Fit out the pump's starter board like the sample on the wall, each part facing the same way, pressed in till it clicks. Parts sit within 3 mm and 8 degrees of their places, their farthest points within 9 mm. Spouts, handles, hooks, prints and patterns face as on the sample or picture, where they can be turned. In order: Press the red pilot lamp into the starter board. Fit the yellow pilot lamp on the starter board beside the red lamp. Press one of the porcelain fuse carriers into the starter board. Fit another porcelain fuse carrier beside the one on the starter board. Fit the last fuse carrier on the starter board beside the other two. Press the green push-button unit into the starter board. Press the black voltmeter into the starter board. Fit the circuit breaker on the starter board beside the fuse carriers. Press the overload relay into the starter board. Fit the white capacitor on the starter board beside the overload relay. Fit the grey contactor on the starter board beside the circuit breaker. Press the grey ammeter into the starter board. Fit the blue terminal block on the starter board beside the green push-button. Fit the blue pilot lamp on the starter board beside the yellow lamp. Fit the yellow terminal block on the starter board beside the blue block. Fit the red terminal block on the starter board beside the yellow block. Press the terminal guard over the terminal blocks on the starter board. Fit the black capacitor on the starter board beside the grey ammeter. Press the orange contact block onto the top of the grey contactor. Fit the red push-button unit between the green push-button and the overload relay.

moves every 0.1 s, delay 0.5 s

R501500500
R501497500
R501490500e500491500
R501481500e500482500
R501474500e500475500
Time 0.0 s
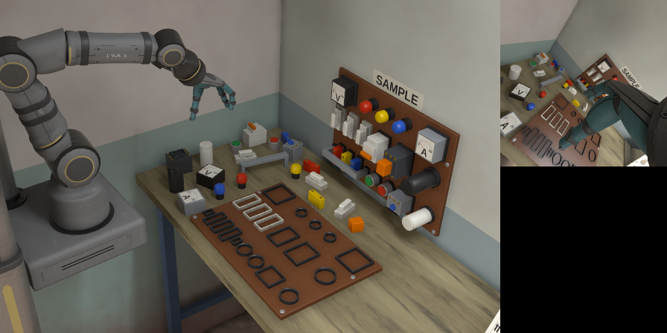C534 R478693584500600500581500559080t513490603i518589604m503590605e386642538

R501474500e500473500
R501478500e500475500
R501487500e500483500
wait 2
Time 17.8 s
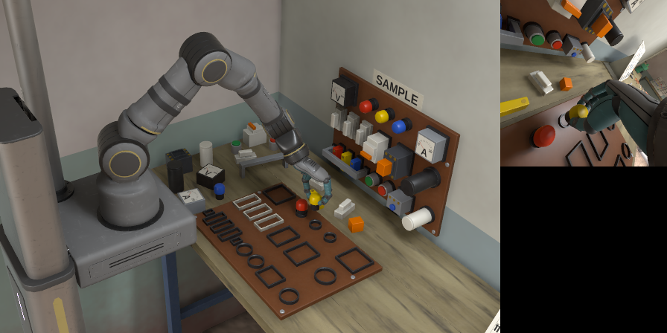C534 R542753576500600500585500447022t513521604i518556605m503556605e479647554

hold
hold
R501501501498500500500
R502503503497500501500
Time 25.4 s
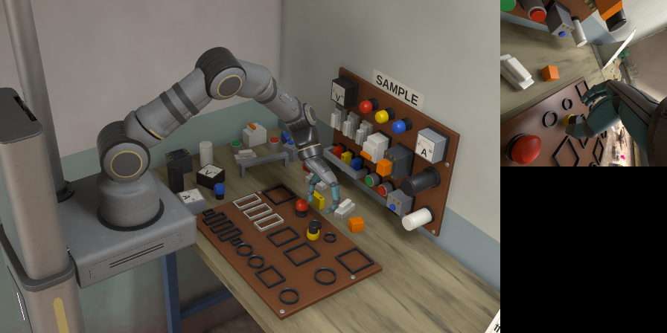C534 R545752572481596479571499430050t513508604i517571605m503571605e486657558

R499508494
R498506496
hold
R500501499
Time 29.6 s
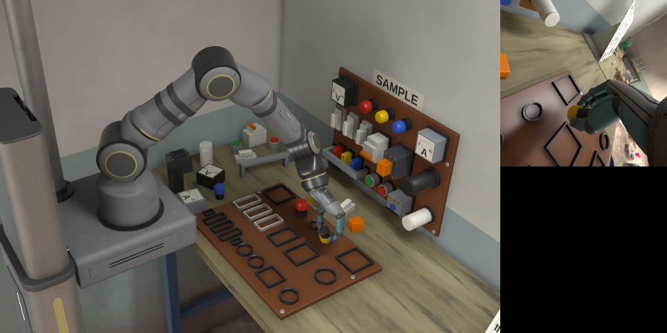C534 R547755547490599493569501428022t513521604i518555605m504556605e484651546

R507502476511495490500
R506503476512495490500e498503464
R507504476512495491500e497507448
R507503477512495490500e494512436
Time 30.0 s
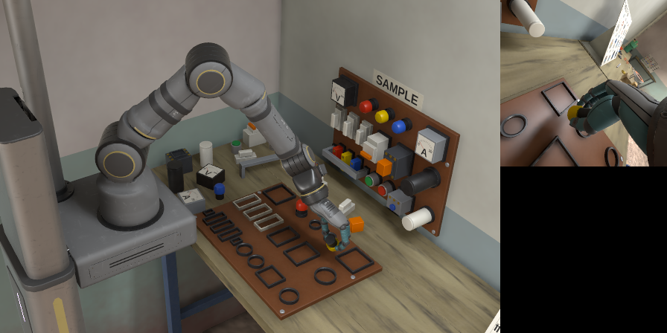C534 R550755539503600506573501431022t513521604i518555605m504556605e481647542

R509502478512495490500e489518431
R509502478512495489500e485525429
R509502477513495490500e479532429
R509502476513495490500e472541428
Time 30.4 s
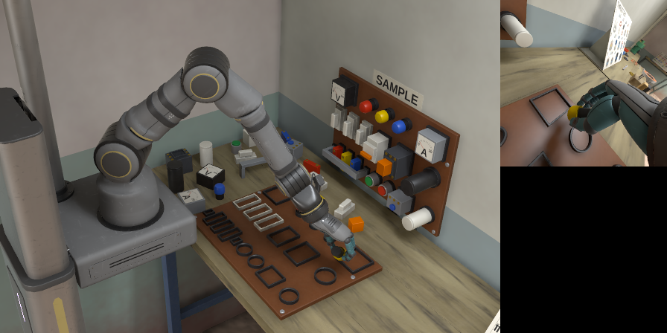C534 R553757531515596521577502437022t513521604i518555605m504556605e480647531

R509503476513495490500e466552429
R510503475513495490500e462559436
R510503475513495490500e462562448
R509504475513495490500e466559462
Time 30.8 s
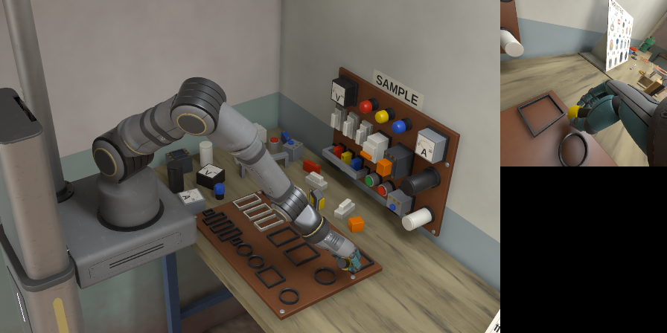C534 R556758524524590536581502442022t513521604i518555605m504556605e476654508

R509505476513496491500e472554474
R509507477513496491500
R509508478513496492500
R508509478514495492500
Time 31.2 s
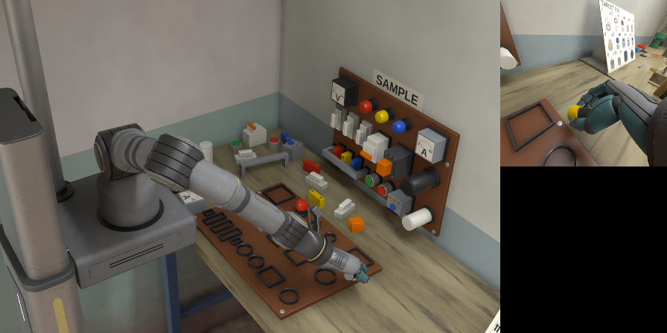C534 R559759517530582549584502446022t513521604i518555605m504556605e467667490

R508512479513495492500
R508514480513496493500
R506514485509497495500e509522505
R503513491
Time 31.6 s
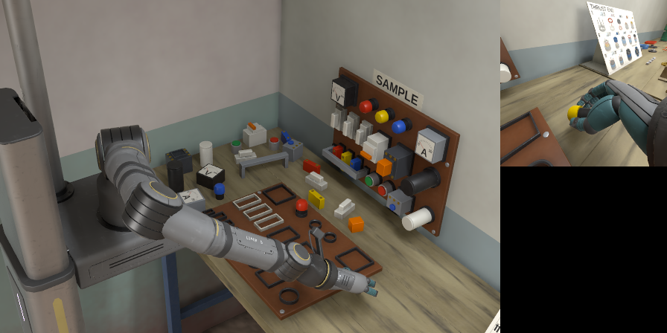C534 R562760509535569563587501451022t513521604i518555605m504556605e458686479

R502509496
hold
hold
hold
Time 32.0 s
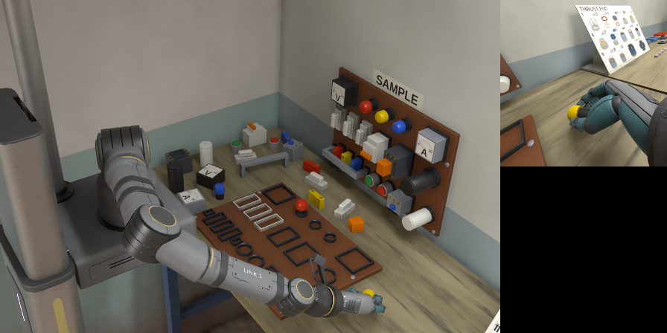C534 R565764502537554576590500456022t513521604i518555605m504556605e457700479

hold
hold
R500499501
R500499502
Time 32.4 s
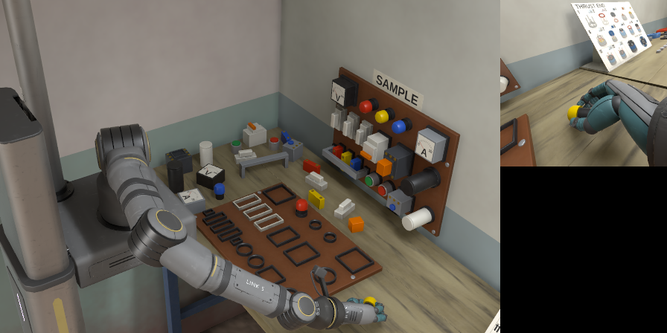C534 R566767501537553577590500457022t513521604i518555605m504556605e458702480

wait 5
R500500501499500500500e503496500
R500502501
R500504501
R500505500
R501505500e504499502
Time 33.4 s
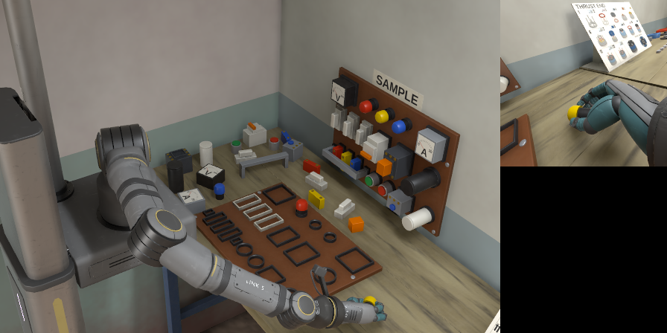C534 R566767501537553576590500457022t513521604i518555605m504556605e458702480

hold
R501502501
hold
hold
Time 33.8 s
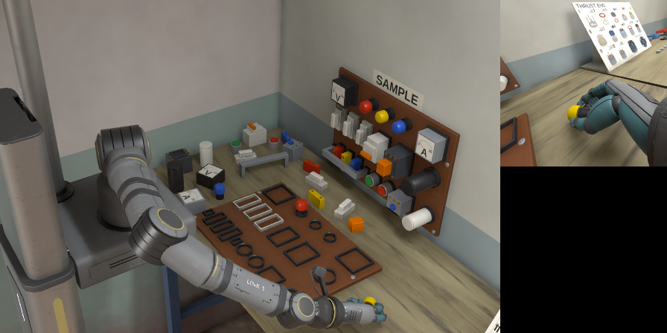C534 R566768501537554576590500457022t513521604i518555605m504556605e459701480

hold
hold
Re503494501
R500500501e509487503
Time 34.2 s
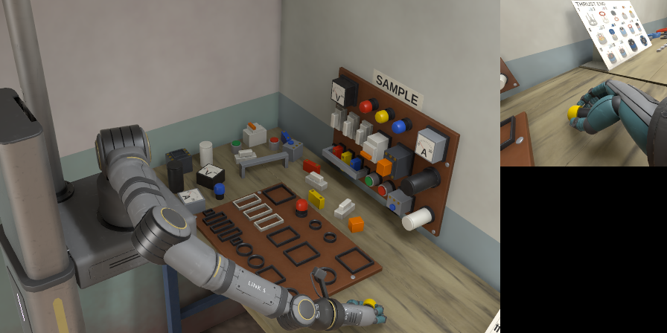C534 R566769501537554576590500457022t513521604i518555605m504556605e460701480

Re516480506
Re518478508
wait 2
R500500501e525476517
Re535472524
